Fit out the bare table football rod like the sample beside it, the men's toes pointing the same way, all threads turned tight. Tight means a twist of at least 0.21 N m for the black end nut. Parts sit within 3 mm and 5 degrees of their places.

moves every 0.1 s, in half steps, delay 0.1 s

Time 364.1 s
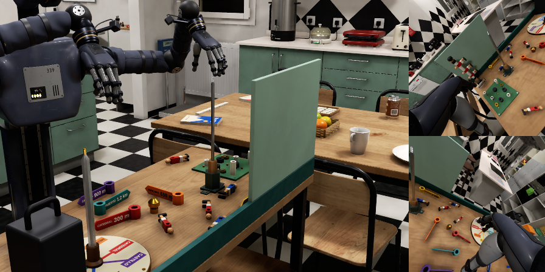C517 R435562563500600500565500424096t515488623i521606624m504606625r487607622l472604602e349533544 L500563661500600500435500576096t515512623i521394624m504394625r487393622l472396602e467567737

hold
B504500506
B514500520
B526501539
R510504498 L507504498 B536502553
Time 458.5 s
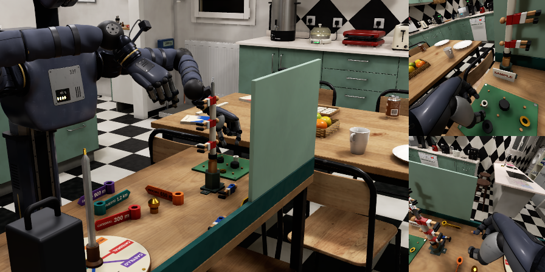C517 R471566552528591532574501433017t515524624i515570625m507544574r490540566l479539560e364531517 L522625646512592462405500469017t515475624i516431626m506456574r490459566l478461560e476566735

R436514439499510502500
R455508457499506502500
R478506479
R495502493
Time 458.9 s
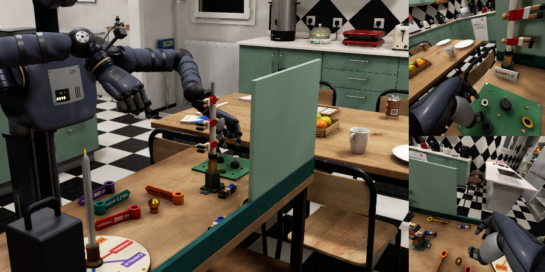C517 R459569541529591529570500429017t515524624i515570625m507544574r490540566l479539560e353534514 L522625646512592462405500469017t515475624i516431626m506456574r490459566l478461560e476566735

hold
hold
L507512495
L513524490
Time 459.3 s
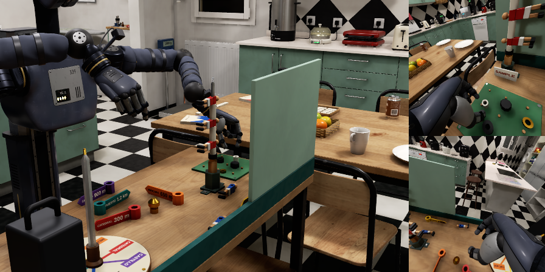C517 R459569540529591528570500429017t515524624i515570625m507544574r490540566l479539560e352534514 L522626646512592462405500469017t515475624i516431626m506456574r490459566l478461560e476566735

L517534486e516504477
L517536486t500496500i500505500e515506479
L513532490t500495500i500506500
L504528498t500495500i500506500
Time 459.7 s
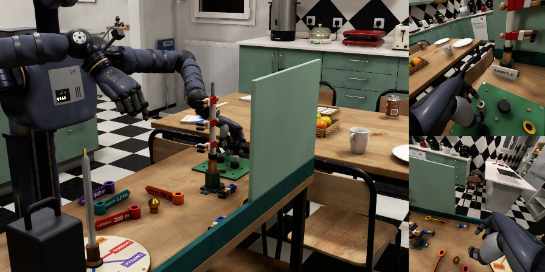C517 R459569540529591528570500429017t515524624i515570625m507544574r490540566l479539560e352534514 L526632644512592462405500469016t515474624i516432626m506456574r490459566l478461560e479567731

L500516500t500496500i500506500
Lt500496500i500506500
L500500500t499500500i500502500
Lt500495498i501506497m500500499l501500499
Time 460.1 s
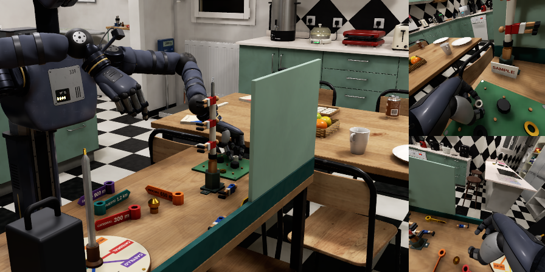C517 R459569540529591528570500429017t515524624i515570625m507544574r490540566l479539560e352534514 L526636643512592462405500469008t515470625i515438626m506456574r490459566l478461560e480569729

L500498500t501489497i502511496m500500497r500500497l501500497
L500482500t502485495i502514495
L500458497m500500497r500500497l501500497
L494432485m500500497r500500497l501500498
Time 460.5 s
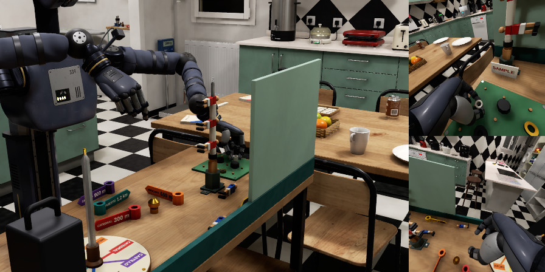C517 R459569540529591528570500429017t515524624i515570625m507544574r490540566l479539560e352534514 L526634643512592463405500469006t515469624i516440625m506456572r490459563l479461557e480568730

L487412471m500500497l501500498
L482404456m500500497r500500497l500500498
L481404448
L481404445m500500497r500499497l500500498e529474452
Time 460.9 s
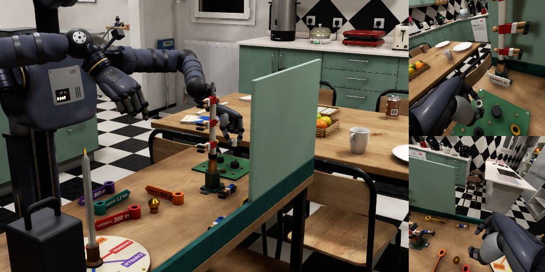C517 R459569540529591528570500429017t515524624i515570625m507544574r490540566l479539560e352534514 L524617638512592462405500469006t515468624i516440625m507456568r490460560l479461555e481565728

L479404444
L479404444m500500497r500499498l500499498
L479404444
L479404444m500499497r500499499l500499499
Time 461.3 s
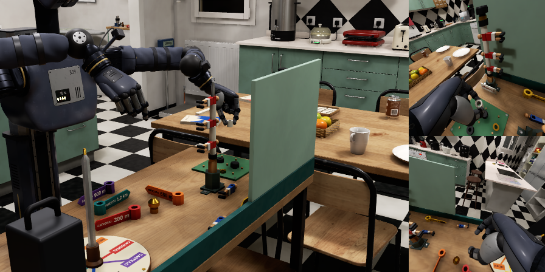C517 R459569540529591528570500429017t515524624i515570625m507544574r490540566l479539560e352534514 L520596626512592462405500469006t515468624i516440625m507455565r490459558l479460552e488560717

L481404445e521458434
L479406447e516452427
L478404445r499499499l500499499e512452432
L478404445e506446427
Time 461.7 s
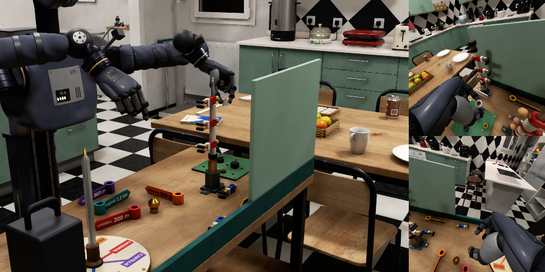C517 R459569540529591528570500429017t515524624i515570625m507544574r490540566l479539560e352534514 L515576614512592463405500469006t515468624i516440625m507454562r490458557l478460551e492552702

L479404444e497428435
L479404444e485406443
L479410447e474400450
L480434452e477430455
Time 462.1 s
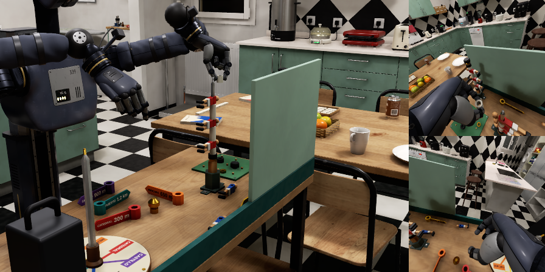C517 R459569540529591528570500429017t515524624i515570625m507544574r490540566l479539560e352534514 L510555602512592463405500469006t515468624i516440625m507454562r490457556l478459551e491536688

L483466458e482458462
L490500465e489474473
L492518472e495490481
L494516485e499500489
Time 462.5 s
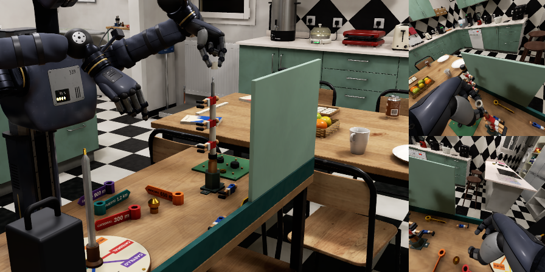C517 R459569540529591528570500429017t515524624i515570625m507544574r490540566l479539560e352534514 L506547592512592463405500469006t515468624i516440625m507454562r490457556l478459551e487524679

hold
L500500500
hold
hold
L499504502
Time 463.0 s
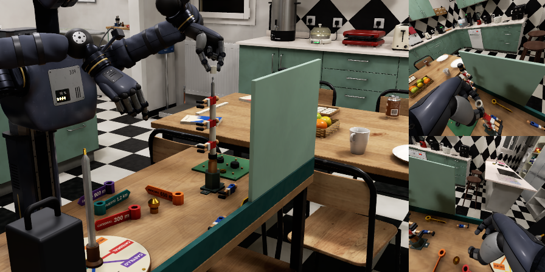C517 R459569540529591528570500429017t515524624i515570625m507544574r490540566l479539560e352534514 L506548590512592463405500469006t515468624i516440625m507454562r490457556l478459551e487524678

L497510500
L497520500
L500530500
L500536500
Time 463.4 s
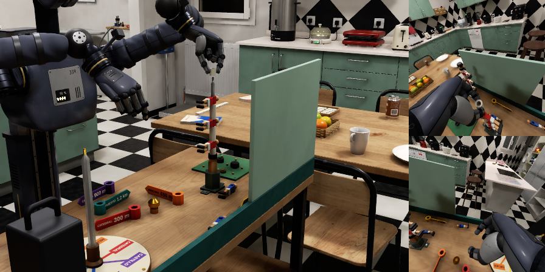C517 R459569540529591528570500429017t515524624i515570625m507544574r490540566l479539560e352534514 L505551590512592463405500469006t515468624i516440625m507454562r490457556l478459551e487525678

L500536500
L500536500
L500536500
L500536500
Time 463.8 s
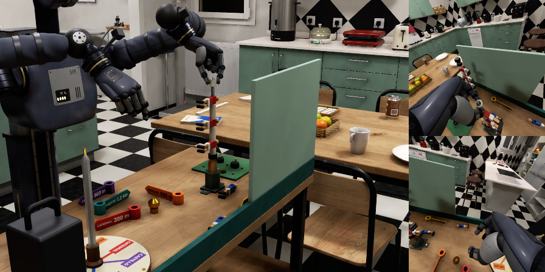C517 R459569540529591528570500429017t515524624i515570625m507544574r490540566l479539560e352534514 L506559590512592462405500469006t515468624i516440625m507454562r490457556l478459551e489530679

L500532500e503508503
L500520500
hold
hold
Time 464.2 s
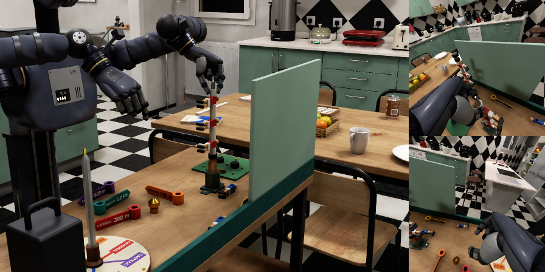C517 R459569540529591528570500429017t515524624i515570625m507544574r490540566l479539560e352534514 L506565590512592462405500469006t515468624i516440625m507454562r490457556l478459551e490532679

hold
Lt501493498i501507498
Lt500501500i500501500
Lt500501500i500499500
Lt500502500i500497500
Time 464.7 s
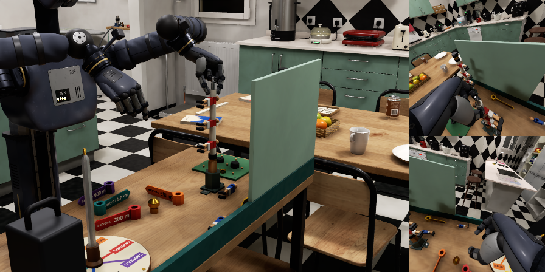C517 R459569540529591528570500429017t515524624i515570625m507544574r490540566l479539560e352534514 L506565590512592463405500469008t515469624i515439626m507454562r490457556l478459551e490532679

Lt500503500i500496500
Lt500505500i499493500m500500502r500501502l500501501
Lt500503500m500503504r501503503l501502505
Li500497500m500502508r500502506l500501504
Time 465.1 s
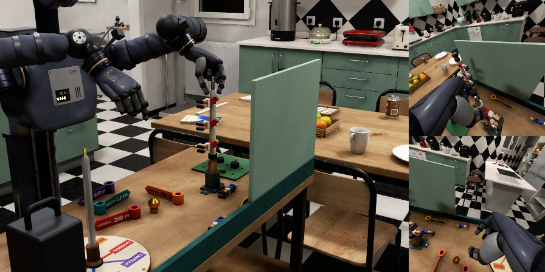C517 R459569540529591528570500429017t515524624i515570625m507544574r490540566l479539560e352534514 L506565590512592463405500469014t515473624i515435626m507455563r490458556l478459551e490532679

Lm500500506l500501503
Lm500499504r500500503l501501504
L496492507t500501501m499499503r500500502l501501504
L493478521r500500502
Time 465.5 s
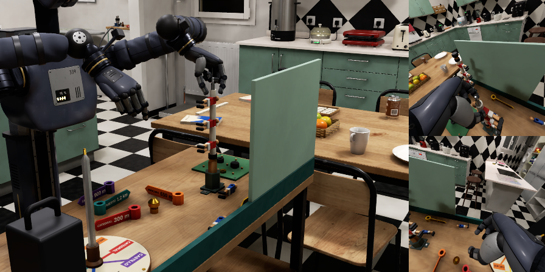C517 R459569540529591528570500429017t515524624i515570625m507544574r490540566l479539560e352534514 L506565590512592463405500469016t515475624i515431626m507456570r490460562l478461556e490532679

L489466538t500504500i499496500m500500502r500500502
L485462555500504500500m500500502r500500502l500500501
L491486565500516500500i500498500r500500502
R500500503500502500500 L501526565500530500500
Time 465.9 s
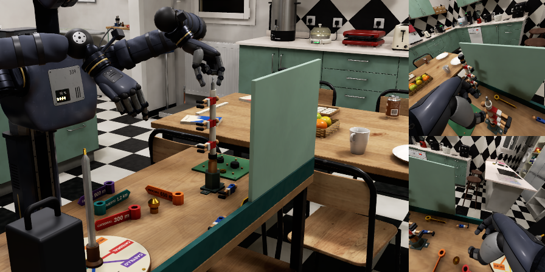C517 R459569540529591529570500429017t515524624i515570625m507544574r490540566l479539560e352534514 L503558599511592462404500472021t515478624i515428626m506456573r490460565l478461559e489531690

R502500501 L513562563500540500500m500501501
L518580559500546500500e487564616
L520588558500548503500e475564615
L517588558500548500500e465562608
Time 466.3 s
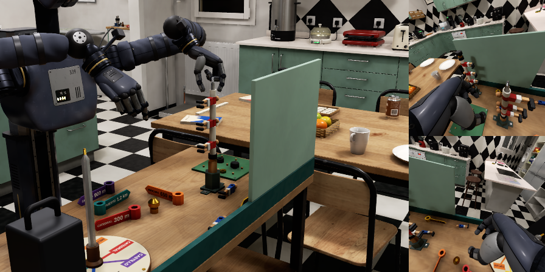C517 R459569540529591528569500428017t515524624i515570625m507544574r490540566l479539560e352534514 L505570611501592461400500497021t515479624i515428626m506457574r490460566l478461559e489540708

L515588557500548500500
L518588557500548500500
L521588556500548500500
L519588555498550499500
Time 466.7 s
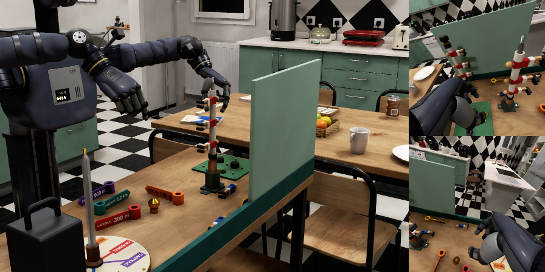C517 R459569540529591528569500428017t515524624i515570625m507544574r490540566l479539560e352534514 L509591625485592464407500537021t515479624i515428626m506457575r490460566l478461559e478555733

L517588555500550500500
L518588557500548500500
L519586555498548499500
L518588554498548499500
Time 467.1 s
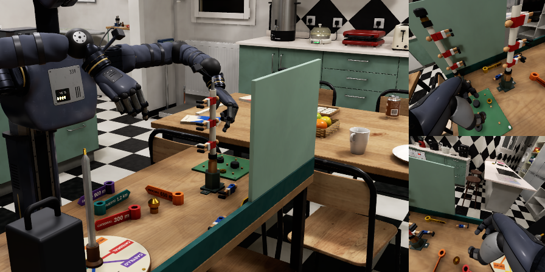C517 R459569540529591528569500428017t515524624i515570625m507544574r490540566l479539560e352534514 L512608636474592470423499564021t515479624i515428626m506457575r490460566l478461559e473558739

L516576547500544497500
L510556535500534497500
L506534521498522499500
L501514508500510500500
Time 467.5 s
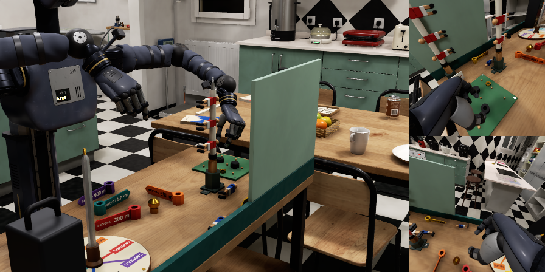C517 R459569540529591528569500428017t515524624i515570625m507544574r490540566l479539560e352534514 L515624646467592478446500584021t515479624i515428626m506457575r490460566l478461559e473561739

hold
hold
hold
L496512492
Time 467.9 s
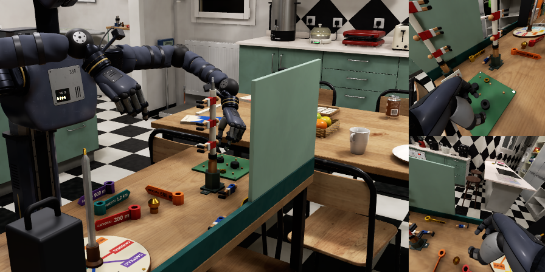C517 R459569540529591528569500428017t515524624i515570625m507544574r490540566l479539560e352534514 L515626647466592480450500586021t515479624i515428626m506457575r490460566l478461559e473562739

L491524485
L490534481
L490538481t501496500i500505499e514500486
L493534486i500506499e511500486
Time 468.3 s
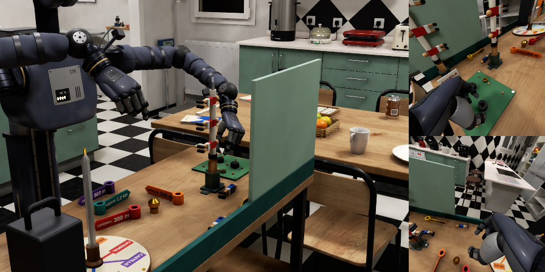C517 R459569540529591528569500428017t515524624i515570625m507544574r490540566l479539560e352534514 L514630645466592480450500586021t515479624i515428626m506457575r490460566l478461559e475563737

L498524493t500496500i500505500e506504492
L497516500t500497500i500503500
L499506502t500497500i500504500
Lt500496500i500504500
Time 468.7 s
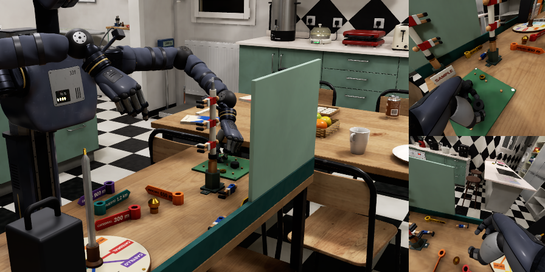C517 R459569540529591528569500428017t515524624i515570625m507544574r490540566l479539560e352534514 L513636643466592480450500586014t515474624i515434625m506457574r490460566l478461559e477563735

Lt500499500i500501500
L500496500t500495499i500505499m500500498r500500499l501499499
L500482500t500491498i501510497m500500497r500500497l501499497
L500460497t500490497m500500497
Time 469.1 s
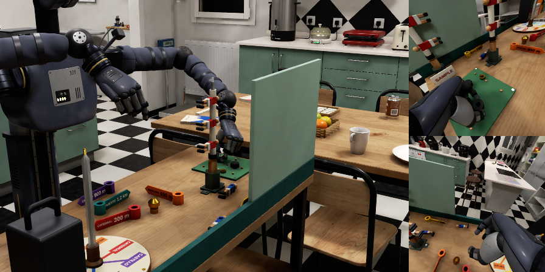C517 R459569540529591528569500428017t515524624i515570625m507544574r490540566l479539560e352534514 L513636643466592480450500586012t515473624i515435626m506457573r490460565l479461559e477563735

L499432486t501488497i502511497m500500497r500500497l501500497
L496412473m500500497r500500497
L493402461m500500497l500500498
L491400454i501511497m500500497r500500497l500500498
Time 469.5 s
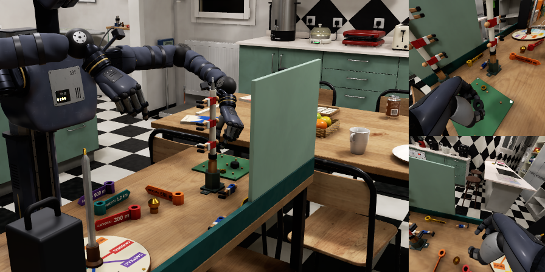C517 R459569540529591528569500428017t515524624i515570625m507544574r490540566l479539560e352534514 L512620639466592480450501586011t515472624i516436625m506457569r490460561l479461555e476561736

L491400451t501488497i501512497m500500497l500500498
L490400450m500500497r500499497l500499498
L490400450e522470467
L491400448t502487497i502512496m500499497r500499498l500499498e525466461
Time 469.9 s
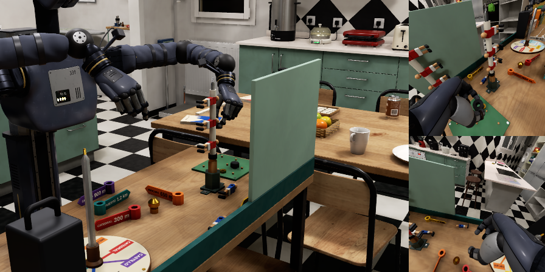C517 R459569540529591528569500428017t515524624i515570625m507544574r490540566l479539560e352534514 L510599628466592480450500586011t515472624i515436625m506457566r490460558l479460553e479557732

L492400450i502513496r500499498e523466459
L491402451t502486497l500499499e522468458
L492402450m500499499r499499499e521462453
L493404445t501486496r499498499
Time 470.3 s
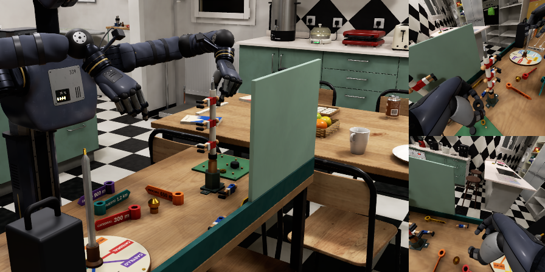C517 R459569540529591528569500428017t515524624i515570625m507544574r490540566l479539560e352534514 L508575616466592480450500586011t515472624i515436625m506455563r490458556l478459551e485547720

L493406442i502513496
L494408438
L495408437
L497416435e507448425
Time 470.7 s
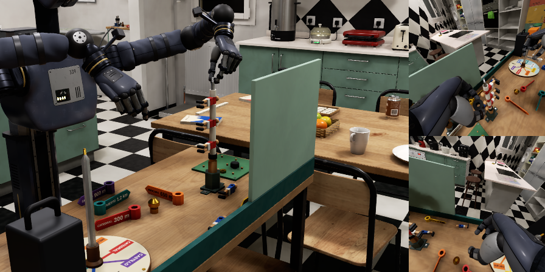C517 R459569540529591528569500428017t515524624i515570625m507544574r490540566l479539560e352534514 L507554603466592480450500586011t515472624i516436625m506455563r490457556l478458551e489538706

L497442441
L495472449
L496500461
L499518470
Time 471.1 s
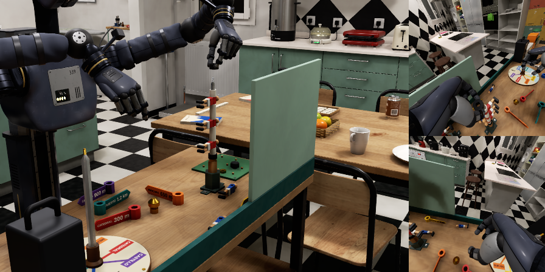C517 R459569540529591528569500428017t515524624i515570625m507544574r490540566l479539560e352534514 L506547592466592480450500587011t515472624i516436625m506455562r490457556l478458551e489532694

L500518484
hold
hold
hold
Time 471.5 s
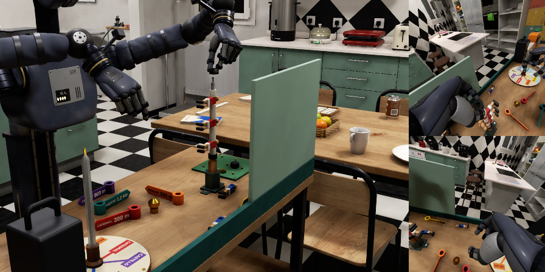C517 R459569540529591528569500428017t515524624i515570625m507544574r490540566l479539560e352534514 L506549590466592480450500586011t515472624i516436625m506455562r490457556l478458551e490533693

hold
L498504499
L498510496
L498520496
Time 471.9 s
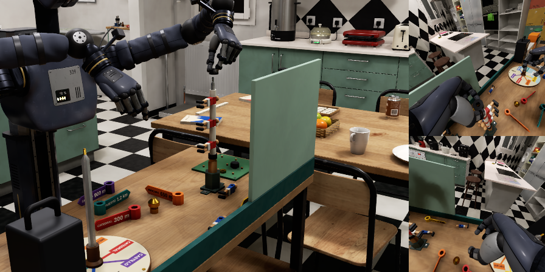C517 R459569540529591528569500428017t515524624i515570625m507544574r490540566l479539560e352534514 L506550589466592480450500586011t515472624i516436625m506455562r490457556l478458551e490533693

L498528499
L499532502
L500532500
L500532500
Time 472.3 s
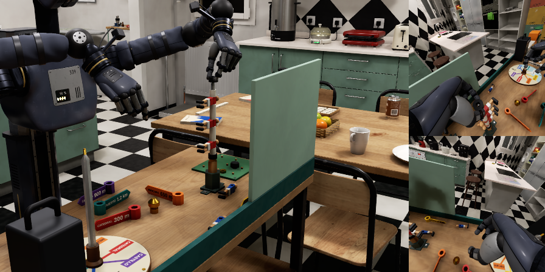C517 R459569540529591528569500428017t515524624i515570625m507544574r490540566l479539560e352534514 L506557589466592480450501586012t515472624i516436625m506455562r490457556l478458551e491536694

L500528500e502506504
L500518500e500500503
hold
hold
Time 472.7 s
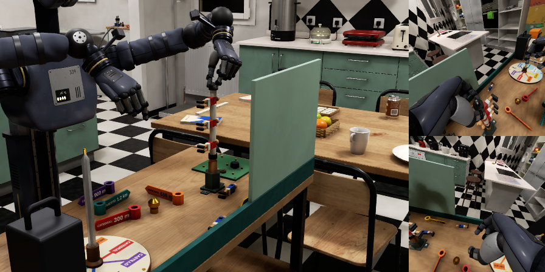C517 R459569540529591528569500428017t515524624i515570625m507544574r490540566l479539560e352534514 L506561589466592480450500586012t515472624i516436625m506455562r490457556l478458551e491537695

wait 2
Lt501493498i501507498
Lt499500500i500501500
Lt500501500i500499500
Lt500502500i500497500
Lt500503500i500496500
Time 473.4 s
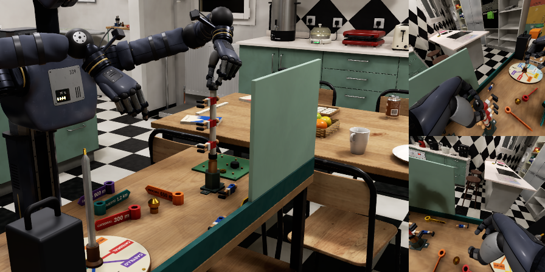C517 R459569540529591528569500428017t515524624i515570625m507544574r490540566l479539560e352534514 L506561589466592480450500586014t515474624i515435626m506455563r490457556l478458551e491537695

Lt500505500i500494500m500501503r500501502l500501501
Lm500501506r501504503l500501503
Lt500502500r500501505
Lm500500506r500501504l501501505
